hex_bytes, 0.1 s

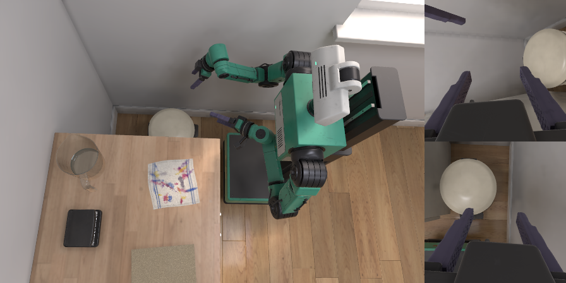R 46 1216 671, -37 93 2, 6 0 100, 62. L 148 1236 502, -77 44 47, 49 87 -3, 70. Camera 1933, 10 95 30, 99 -10 0

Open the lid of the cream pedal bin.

7D17FC8698008008003997EE857834800800800200
